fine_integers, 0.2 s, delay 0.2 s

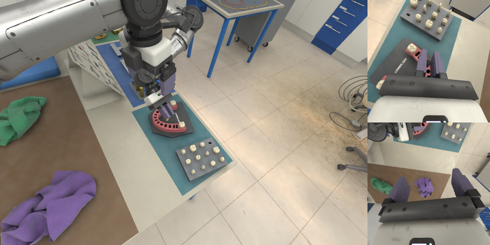R 519 39 400, 2 11 -99, 100 8 3, 94. L 493 149 129, 81 -2 -59, -2 -100 0, 13. Base. Camera 761 -172 676, -29 50 -82, 75 65 13
51902,3919,39978,-20895,-22650,-1454,9400,49322,14863,12877,27907,-291,14138,1266,0,0,0

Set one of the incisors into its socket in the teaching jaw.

51895,3934,39974,-20896,-22653,-1460,9400,45626,13167,10501,28146,573,14251,0,1,0,0
